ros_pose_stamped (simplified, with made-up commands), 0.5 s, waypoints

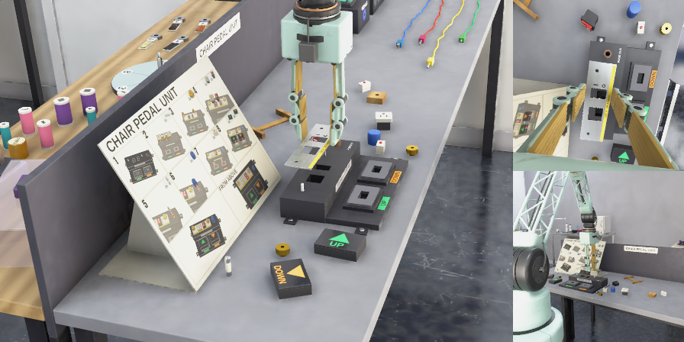R 742 199 120, 2 -2 -100, -100 3 -2, 55. Camera 274 1689 864, 33 -82 -47, -94 -35 -6
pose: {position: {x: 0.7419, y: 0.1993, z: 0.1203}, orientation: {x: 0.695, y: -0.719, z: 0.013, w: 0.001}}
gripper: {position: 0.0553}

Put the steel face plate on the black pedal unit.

pose: {position: {x: 0.7289, y: 0.2229, z: 0.1038}, orientation: {x: 0.707, y: -0.707, z: 0.003, w: -0.001}}
gripper: {position: 0.0458}
